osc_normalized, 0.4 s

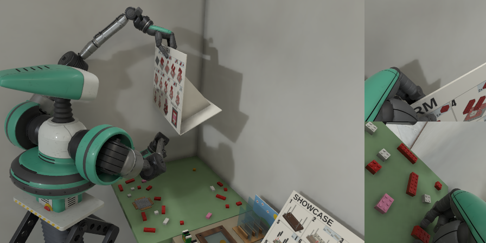R 497 39 17, 10 15 -98, -79 61 1, 10, tips 15 29 124, 16 65 126, 6 43 74, -10 40 66, -21 39 59. L 454 -162 674, -10 -39 -92, -69 69 -22, 0, tips 16 -35 124, 21 -48 125, 4 -46 123, -12 -44 120, -28 -49 109. Base. Camera -543 -844 878, 79 48 -38, 53 -85 3

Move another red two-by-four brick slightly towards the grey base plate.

[0.002, 0.000, -0.010, 0.000, 0.000, 0.000, 0.79, 0.000, 0.000, 0.000, 0.000, 0.000, 0.000, 0.000, 0.000, 0.000, 0.000, 0.000, 0.000, 0.000, 0.000, 0.000, 0.000, 0.000, 0.000, 0.000, 0.000, 0.000, 1.00, -0.010, 0.000, 0.000, 0.000, 0.000, 0.000, 0.000, 0.000, 0.000, 0.000, 0.000, 0.000, 0.000, 0.000, 0.000, 0.000, 0.000, 0.000]
